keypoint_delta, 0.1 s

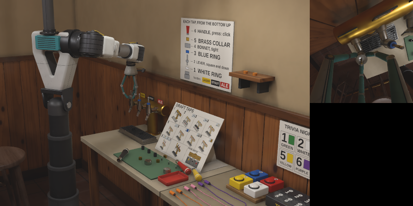R -155 642 2632, -1 100 0, -38 -1 -92, 31, tips 0 -22 198, 20 11 199, -19 12 199. Base. Camera 882, 0 25 97, 100 0 0

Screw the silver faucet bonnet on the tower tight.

R500499500512500472490501526t500510497i485493495m516491494 B500500500
